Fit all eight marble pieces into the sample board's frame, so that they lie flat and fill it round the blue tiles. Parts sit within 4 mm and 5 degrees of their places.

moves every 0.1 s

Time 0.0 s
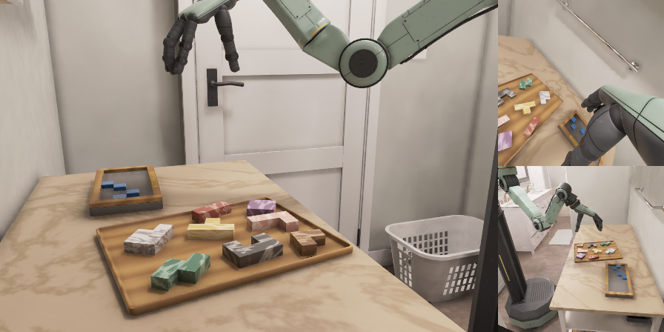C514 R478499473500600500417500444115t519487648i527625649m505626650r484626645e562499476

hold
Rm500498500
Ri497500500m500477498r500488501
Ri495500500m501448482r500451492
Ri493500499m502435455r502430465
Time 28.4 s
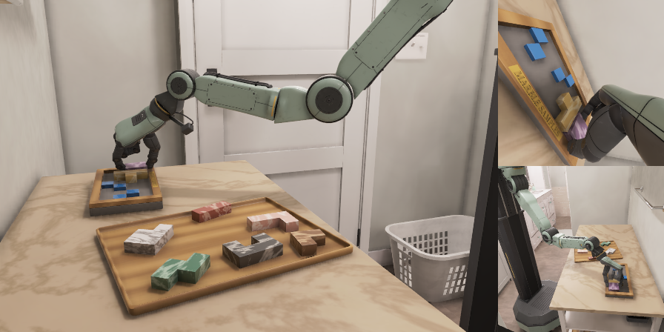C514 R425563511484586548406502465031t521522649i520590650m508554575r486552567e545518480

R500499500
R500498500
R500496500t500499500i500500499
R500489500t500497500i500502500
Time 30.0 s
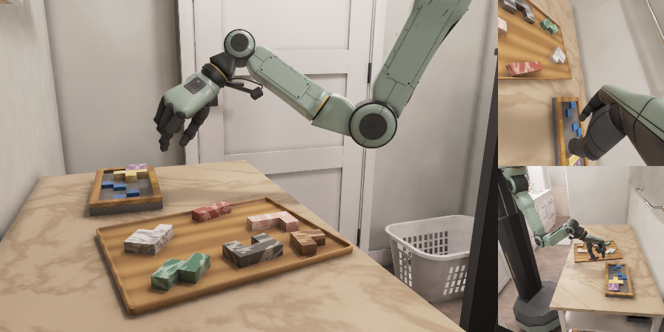C514 R459542480458586527446500416024t519526649i520586650m508552589r487549580e569532475

R534501469499481499500t500508498i501490498m500500497r500500497
R534502469498482499500t500501500i500499500m500501500r499500500
R534503469498482498500r500500501
R534504469499481498500i499505501
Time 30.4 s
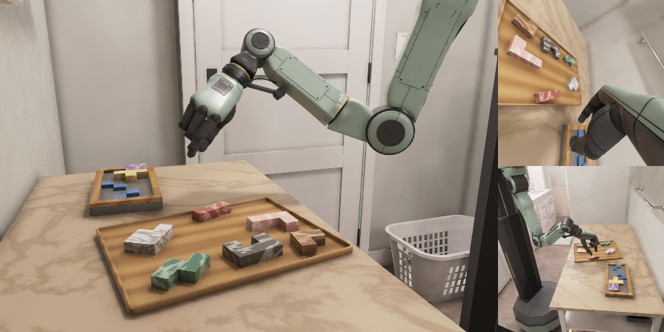C514 R474543465452587514471499404020t519529648i520583650m508552589r486548579e578535473

R534505469499481498500
R534506469499481498500
R534507469499481499500
R534509469499481499500
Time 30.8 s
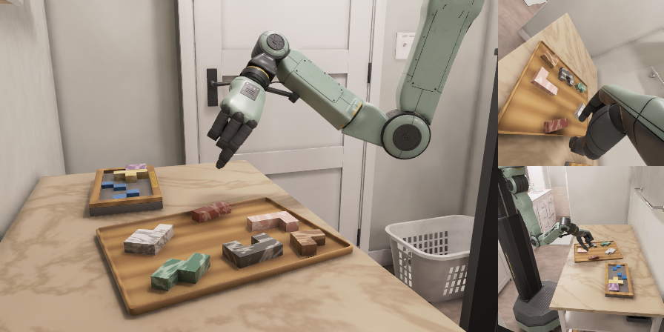C514 R487545453451587501496499400022t519528649i520585650m508553589r487549580e585537470

R534511469499481498500
R533514469499481498500
R531517470498482498500
R526521476499485498500
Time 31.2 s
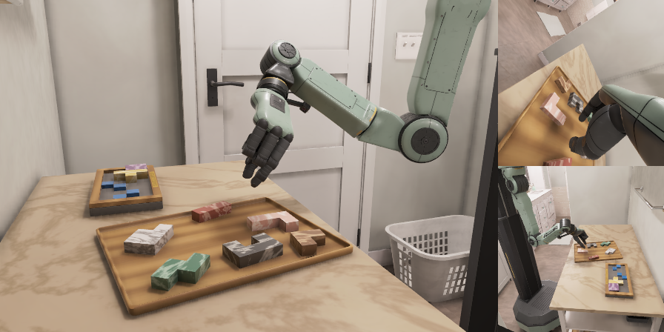C514 R504551437455588485527498404022t519528649i520585650m508553589r487549580e593538468

R520524482499489499500
R511523490499494499500
R504518497
R501510499500499500500
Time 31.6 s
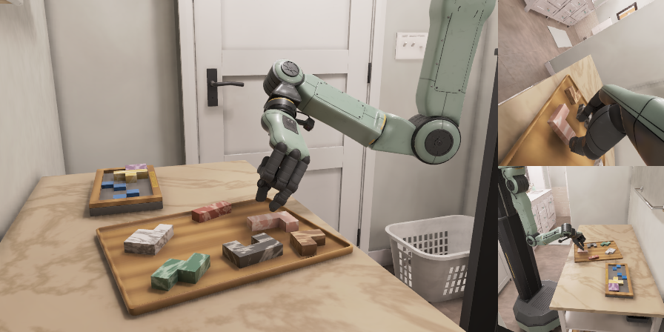C514 R509560432457588480537497407022t519528649i520585650m508553589r487549580e598538467

hold
R500500500
hold
R500501500
R500505501
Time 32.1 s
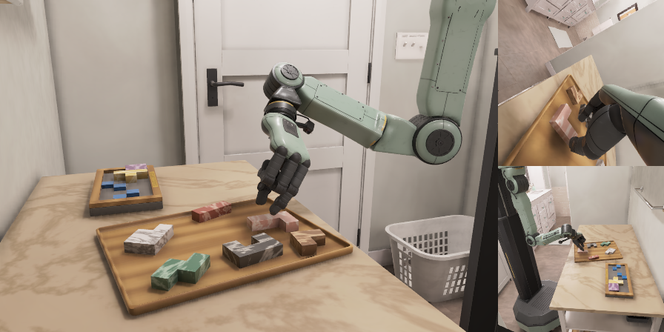C514 R509561432457588480538497407022t519528649i520585650m508553589r487549580e599538467

R500509501
R500511500
R500512500t500503500i500498500
R501511500t500506500i501494500
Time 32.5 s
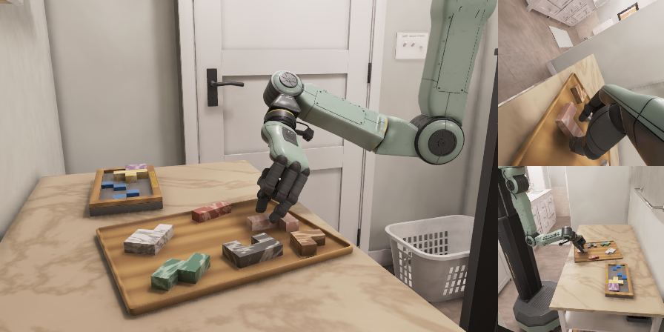C514 R509566432457588480538497407021t519528649i520584650m508553589r487549580e600539467

R500508500
R500505500t500505500i501494500
Rt500499500i500495500
Ri500495500
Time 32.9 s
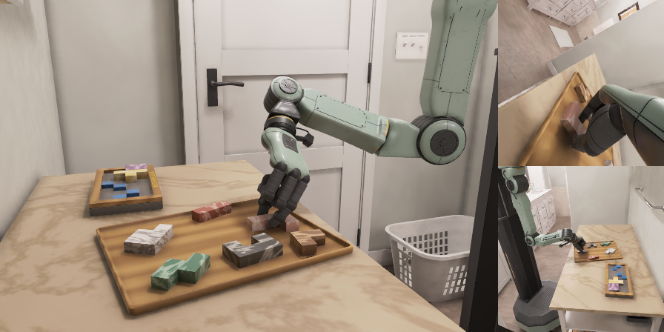C514 R509568432457588480538497407013t519533649i521578650m508553589r487549580e601539467

Rt500501500i500499500
Rt501515497i502487496m500500499r500500498
Rt503529491i505474490m500500496r500500496
Rt504538485i506465484
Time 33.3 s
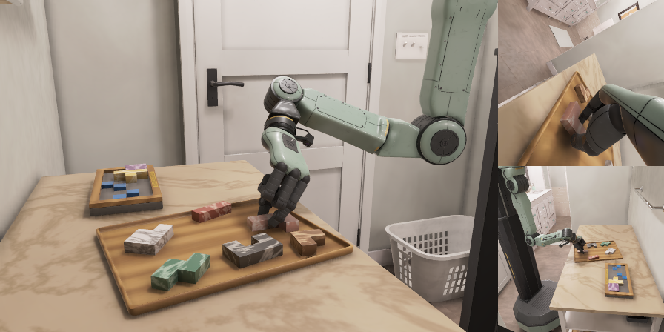C514 R509568432457588480538497407010t519535649i521575650m508553588r487549578e601539467

R500498500i506466484m500500496r500500496
R498491501500502499500i505464484m500500496r500500497
R494484503500504500500i505464483m500500496r500500497
R487482507500509500500t506535486m500500496r500500497
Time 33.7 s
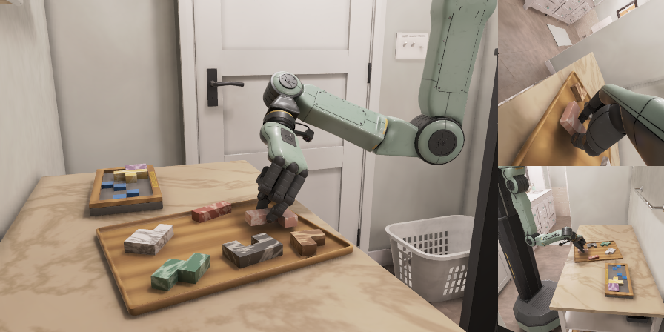C514 R508565432457588481535497406009t518536648i521575650m508553583r487549574e599539467

R481483511500514500500
R477486512500516500500m500500496r500501497
R475488513500517500500
R475491513500518500500m500500497r500501497
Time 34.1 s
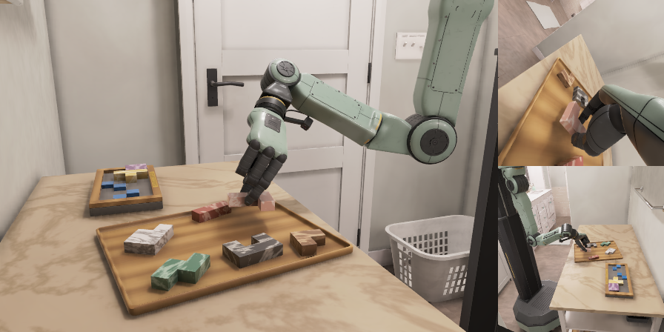C514 R498558438454589492512497401009t518536648i521575650m508553578r487550571e596538468

R475492513500518501500m500501497
R474493513500518501500m500501498r500501498
R474494513500518500500
R475495513501518500500
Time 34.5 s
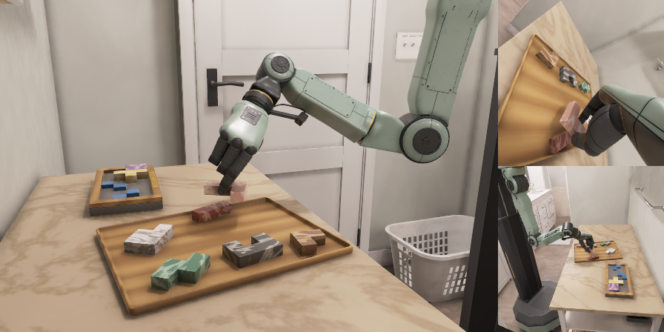C514 R487556445454589504484496401009t518536648i521575650m508554576r487551568e592538468

R475495513501518501500r499501499
R474496513500518501500
R474497513500518501500
R474497513500518501500
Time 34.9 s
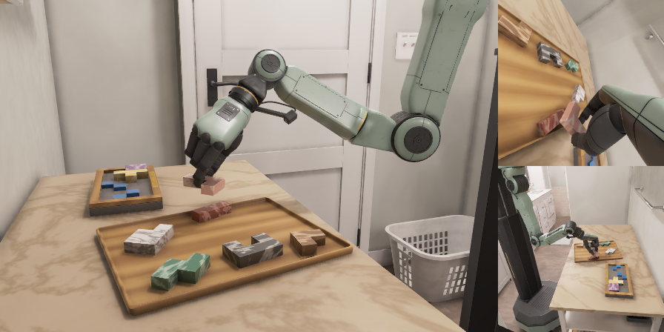C514 R475554451457589517458497409009t518536648i521575650m508554576r486552567e587537468

R474497513501518501500
R474498513501518501500
R474498512500518500500
R474499513500518500500
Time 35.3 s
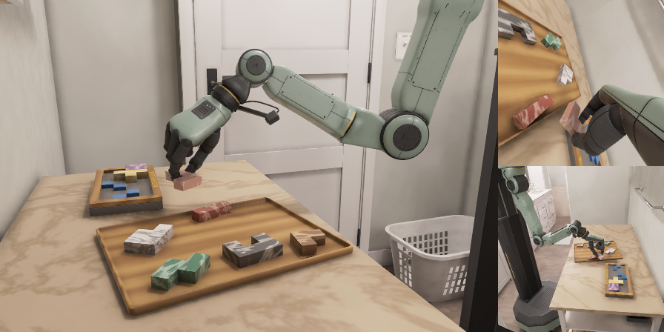C514 R465553457462589527437497422010t518536648i521575650m508554576r486552567e580535467

R473500513501518501500
R473501513501518501500
R474502513500518501500t507536486i507465484
R474504513500517501500
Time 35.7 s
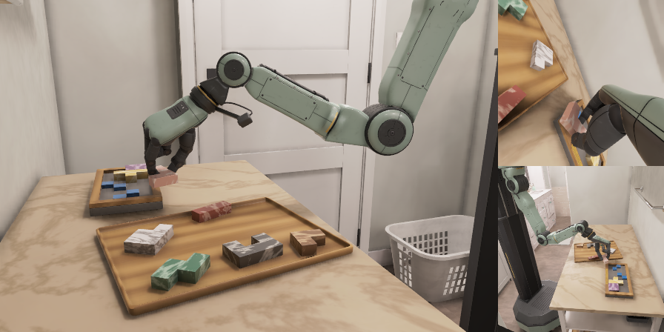C514 R452554464473589537416497446010t519536648i521575650m508554576r486552567e571533466

R475505512501516500500
R478507511501515501500
R482509509500512501500
R489511505500508500500
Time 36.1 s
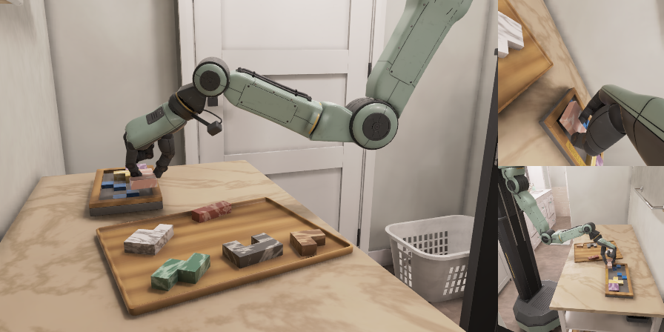C514 R443557469481589542407497464010t519536648i521575650m508554576r486552567e563529465

R494511503501504500500
R498508501501502501500
hold
hold
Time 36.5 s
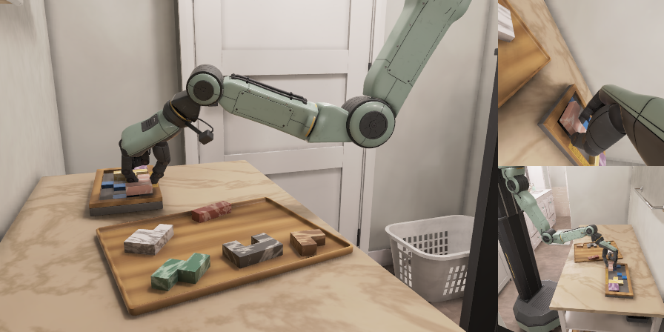C514 R441561470484588544405497470010t519536648i521575650m508554576r486552567e562529464

hold
R499501501498501499500
R499501502497501499500
R499502502498501499500
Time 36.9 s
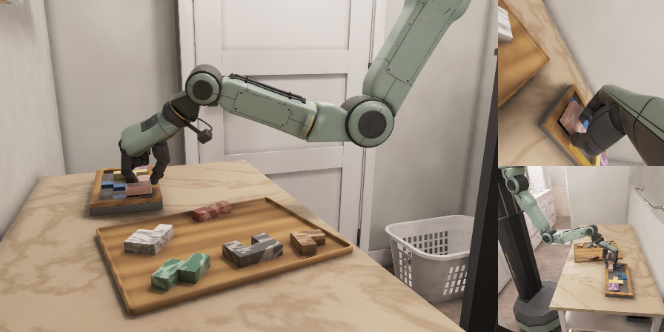C514 R441561471484589542404497471010t519536648i521575650m508554576r486552567e561528464

R500503501
R500503500
R501503500
hold
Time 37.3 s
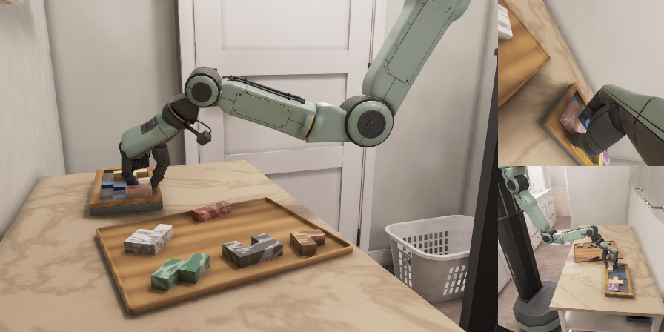C514 R441563471485590542404497472010t519536648i521575650m508554576r486552567e561528465

hold
R500500499
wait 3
Rt503519495i503481494
R500499500t500501500i500499500
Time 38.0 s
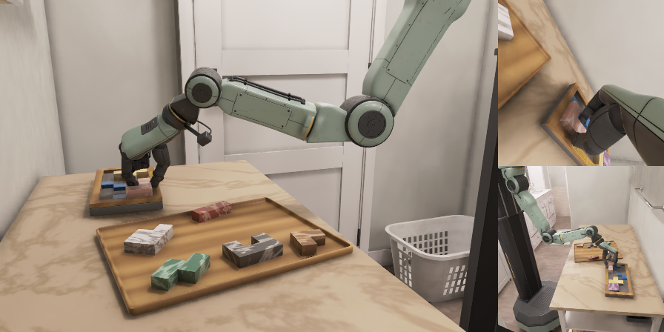C514 R441563471485590542404497472010t519535649i521575650m508554576r486552567e561528464

Rt500499500i500501500
hold
R501498500t500500499i500500499
R501496500t500500499i500500499
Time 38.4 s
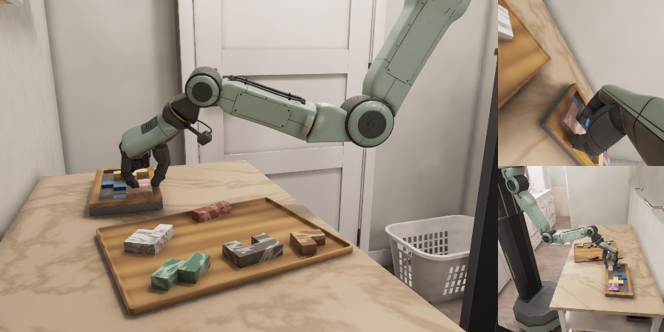C514 R441562471485590542404497472013t519533649i521577650m508554576r486552567e561528464

R500490500t500496500i499504500m500500501r500500501
R500482499t500497500i499503500m500500502r500498506
R500474494497496499500t500495500i499506500m500498508r501497508
R500471488494493498500t500493500i499507500m500499505r501497508
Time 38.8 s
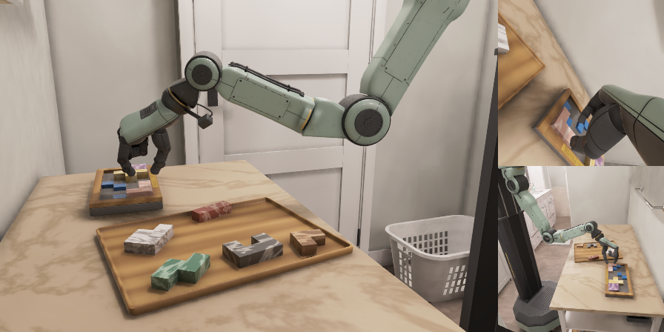C514 R441553468484591538405497468019t519530648i520582650m508553580r486549574e559527465

R499477483491490496500t500491500i499510500m500499508r501499506
R499484480490488495500t501489500i500511500m500500506r500500504
R499489479489488494500t501489500i500511500m499500507r500500503
R500492478489488494500t501488500i500511500
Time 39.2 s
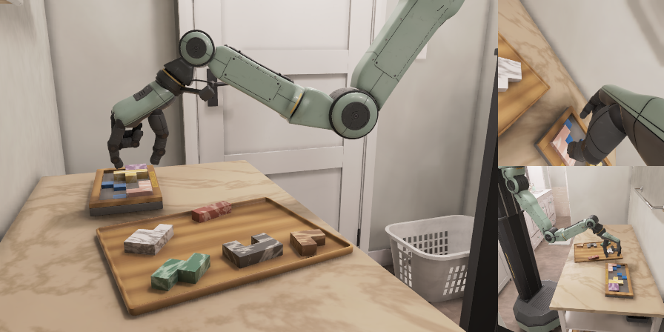C514 R441547459486597522412498452038t519517648i520595650m508552588r487548579e553524466

R501494478489487494500t500489500i500511500r500500501
R501495478489487493500t500489500i500511500
R501497479490487492500t500489500i500511500
R502498479490487492500t500491500i500508500
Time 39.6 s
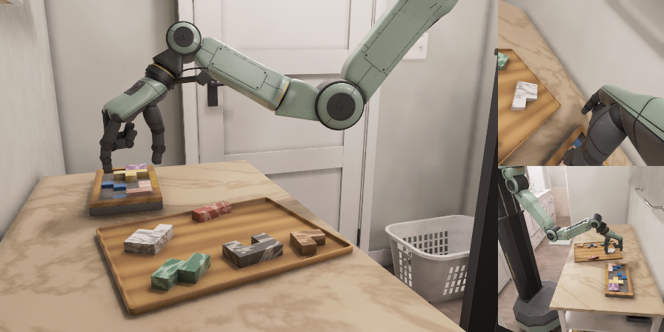C514 R442545448493600505423498436059t520503648i519609650m507553589r487548580e546520468

R503499479490488492500i500505500
R504500480491489492500
R504501483493490492500
R504501486494491493500
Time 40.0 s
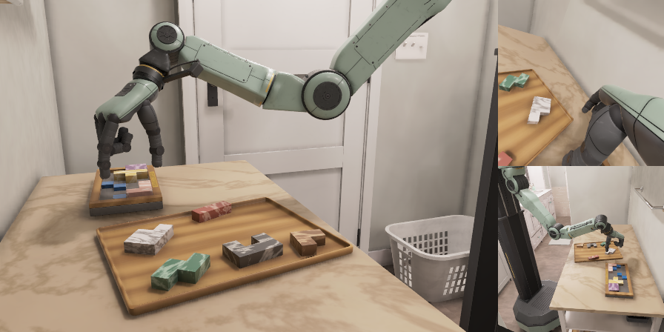C514 R443545440504600494433498425064t519499648i519613650m507553589r487548580e540514468

R503501489496494495500
R502500492497496497500
R502500496
hold
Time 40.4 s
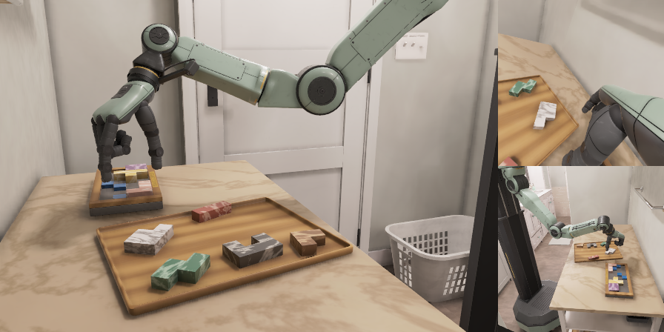C514 R445545436509599490439498421064t519499648i519613650m507553589r487548580e537512468

hold
hold
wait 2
R500499500e498503500
Re497506500
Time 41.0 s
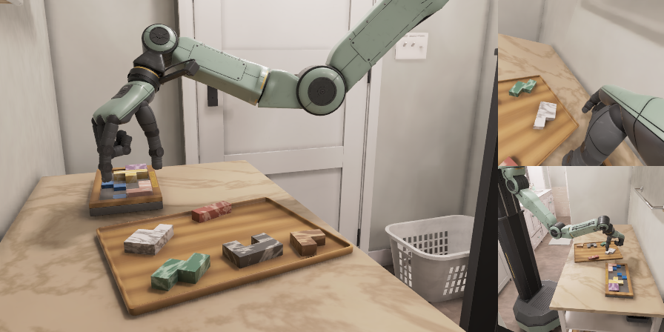C514 R445545437509599490439498421064t519499648i519613650m507553589r487548580e537512468

Re496508500
Re496509500
Re495511500
Re495512500
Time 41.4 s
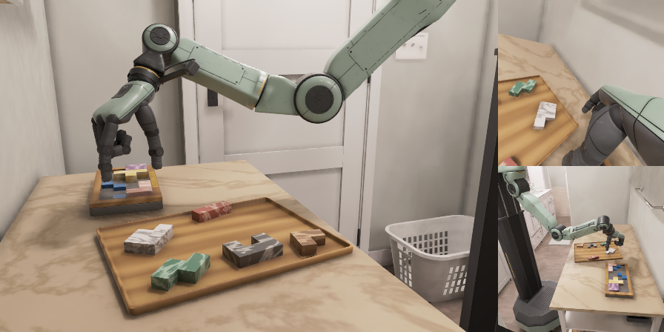C514 R445545437509599490439498421064t519499648i519613650m507553589r487548580e535517468

Re494512500
Re493512500
Re493513500
Re493513500
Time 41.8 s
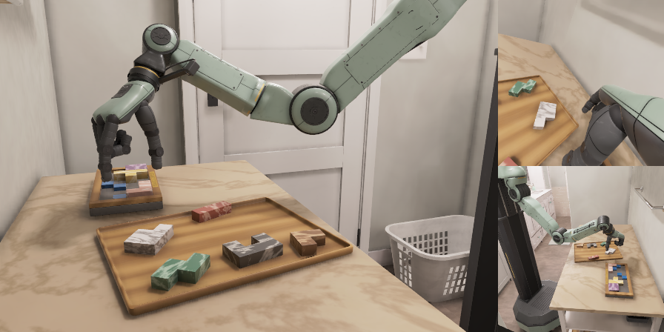C514 R445545437509599490439498421064t519499648i519613650m507553589r487548580e533523468

Re493512500
Re493511500
Re493511500
Re493511500
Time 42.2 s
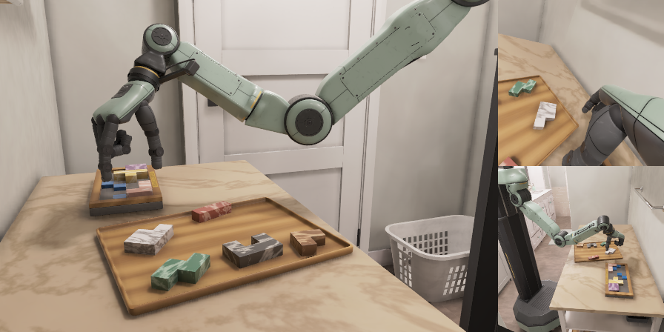C514 R445545437509599490439498421064t519499648i519613650m507553589r487548580e531528468

Re493511500
Re492511500
Re492511500
Re492511500
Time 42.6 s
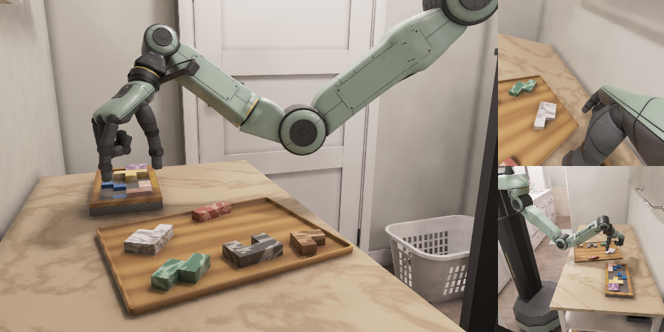C514 R445545437509599490439498421064t519499648i519613650m507553589r487548580e528534468

Re492510500
Re494508500
R500500500e495505500
Re497504500
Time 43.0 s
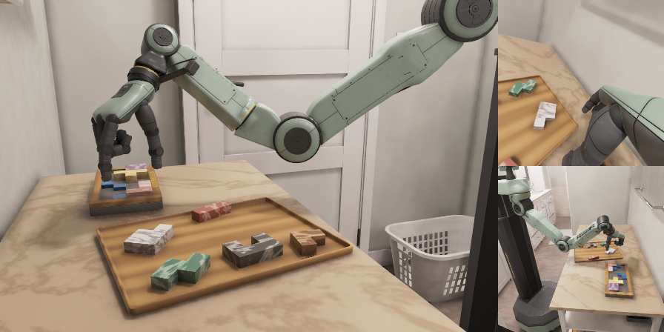C514 R445545437509599490439498421064t519499648i519613650m507553589r487548580e525537468

hold
R500501500e498502500
hold
hold
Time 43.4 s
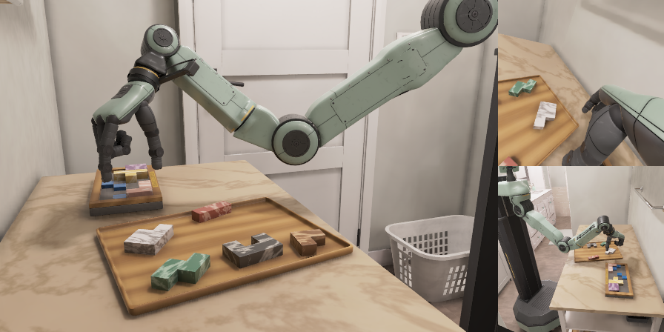C514 R445545437509599490439498421064t519499648i519613650m507553589r487548580e524539468

hold
hold
R502501496499497498500
R504502491497494496500
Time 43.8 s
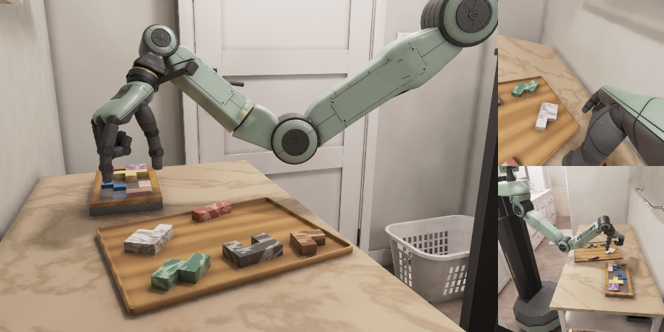C514 R445545435512599489441498419064t519499648i519613650m507553589r487548580e524538468

R505503487496492494500
R507504483495491492500
R508505480495489491500
R509506479495488490500
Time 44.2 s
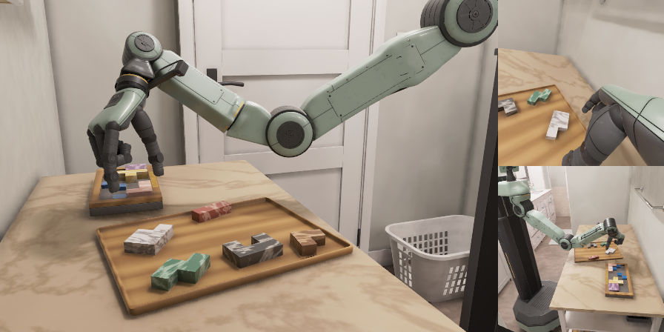C514 R449547427526595485454499411064t519499648i519613650m507553589r487548580e521534467

R510508478495488489500
R511510479495488489500
R511512479496488490500
R511514480497489491500
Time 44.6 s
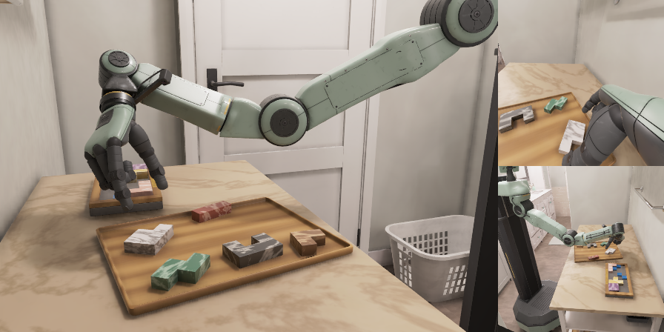C514 R455552418544589486472499404064t519499648i519613650m507553589r487548580e517527462

R509518484498491492500
R507521488498494494500
R504518494499497497500
R501515498500499499500
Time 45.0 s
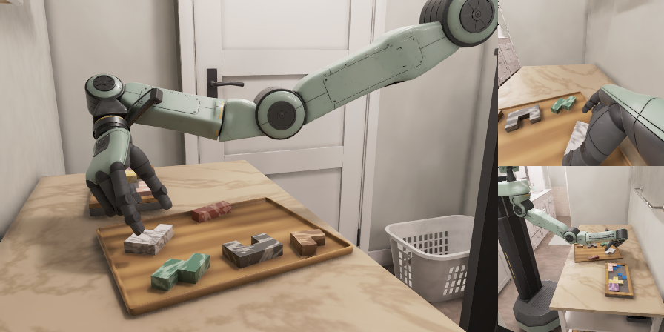C514 R458560413552584488480499402064t519499648i519613650m507553589r487548580e515523459

R500508499
R500503500
hold
hold
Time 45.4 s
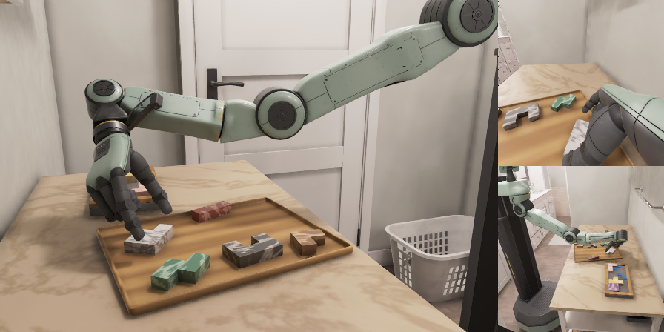C514 R458561413552584488480499402064t519499648i519613650m507553589r487548580e515523459

R500504500
R500509500
R500512500
R500512500t500504500i500498500
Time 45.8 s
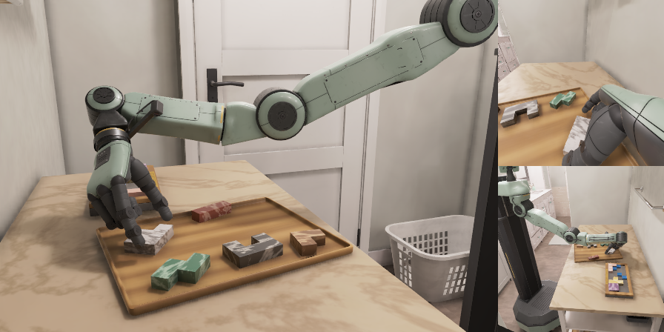C514 R458565413552584488480499402064t519499648i519613650m507553589r487548580e515523459

R500510500t500507500i500495500
R500509500t500507500i500495500
Rt500507500i500495500
Rt500501500i500495500
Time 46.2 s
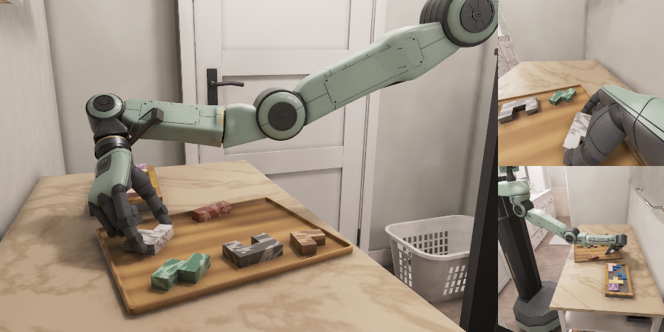C514 R458568413552584488480499402054t520506648i519607650m507553589r487548580e515523459

Ri500495500
R500500500t500507500i500494500
Rt501523499i502480499m501500497r500500497
Rt502538496i503466497m501500496r500500496
Rt502542494i504461495
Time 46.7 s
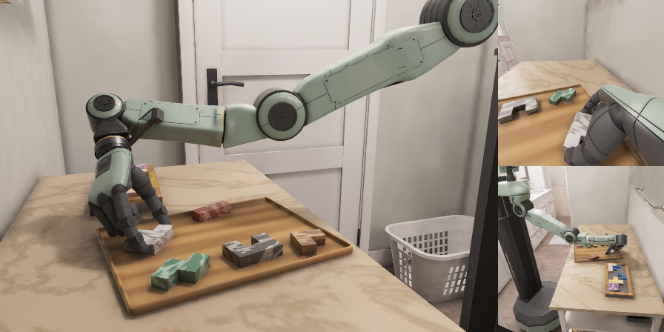C514 R458568414552584488480499402051t520509649i519604650m508553586r487548577e515523459

R500499500t502542493i504459494m500500496r500500496
R499493502500501500500m500500496
R498487504500503500500m500500496r500500497
R496485510499508500500i504459493m500500496r500501497
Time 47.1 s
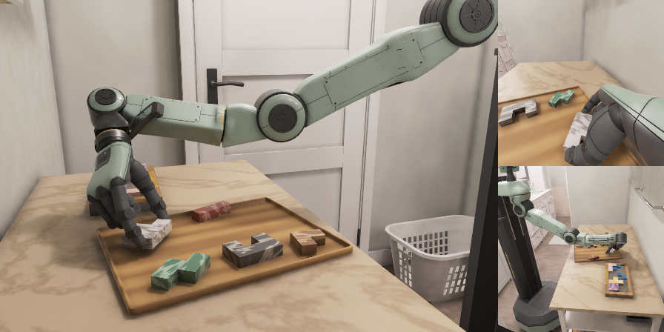C514 R457565415552585486476499403050t519509649i519604650m508553582r487548573e516524460

R494486515499512500500
R491488519500514500500m500500496r500501497
R491490520500515500500
R492492520500515500500m500501497r500501497
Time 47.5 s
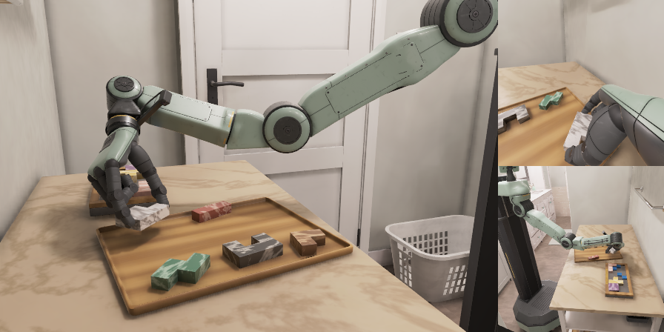C514 R453560423547585475455499411050t519509649i519604650m508553577r487550570e519531466

R492493518500514500500
R493495515500512500500
R494497513500510500500r500502499
R496497510500507500500
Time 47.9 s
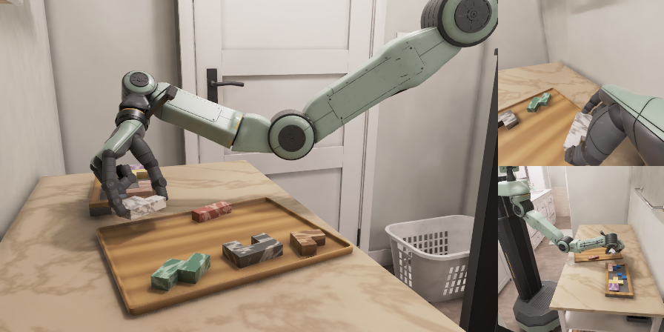C514 R450558429542585467440499420051t519509649i519604650m508554576r487551567e523536470

R497497507500505500500
hold
R500499501
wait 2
R500500500
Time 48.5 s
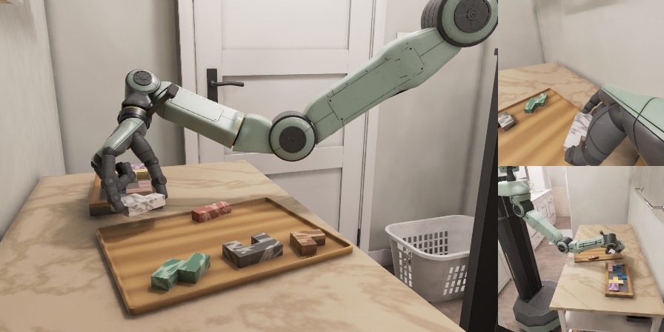C514 R449558430541585466437499422051t519509649i519604650m508554576r487552567e524537472

Re501498500
Re502495500
Re502493500
Re503491500
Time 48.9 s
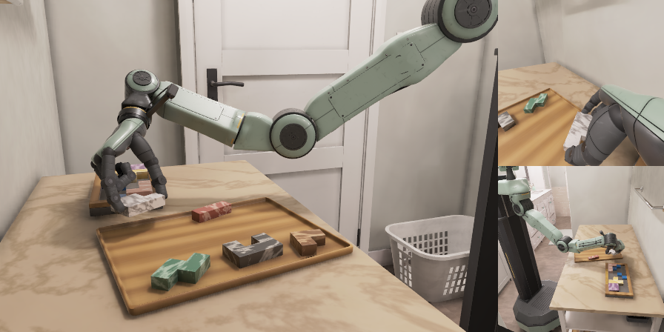C514 R449558430541585466438499422051t519509649i519604650m508554576r487552567e524535472

Re503489500
R500500501e503488500
Re504487500
R500500500e504485500
